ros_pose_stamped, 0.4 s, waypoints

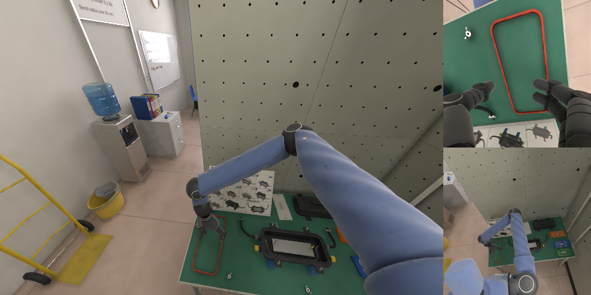R 519 116 94, 4 -13 -99, 32 94 -11, 73, tips 0 -56 177, 15 38 168, -15 42 172. Base. Camera 145 11 925, 81 12 -57, 14 -99 0
pose: {position: {x: 0.5192, y: 0.1158, z: 0.0941}, orientation: {x: 0.160, y: 0.985, z: -0.059, w: 0.031}}
gripper: {position: 0.0732}
thumb: {thumb_x: 0.0000, thumb_y: -0.0557, thumb_z: 0.1769}
index: {index_x: 0.0152, index_y: 0.0384, index_z: 0.1679}
middle: {middle_x: -0.0152, middle_y: 0.0417, middle_z: 0.1720}
base: {forward: 0.0000, left: 0.0000, turn_left: 0.000}

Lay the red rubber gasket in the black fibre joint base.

pose: {position: {x: 0.5303, y: 0.1840, z: 0.0772}, orientation: {x: 0.043, y: 0.996, z: -0.075, w: 0.004}}
gripper: {position: 0.0393}
thumb: {thumb_x: 0.0000, thumb_y: -0.0370, thumb_z: 0.1610}
index: {index_x: 0.0152, index_y: 0.0211, index_z: 0.1600}
middle: {middle_x: -0.0152, middle_y: 0.0231, middle_z: 0.1600}
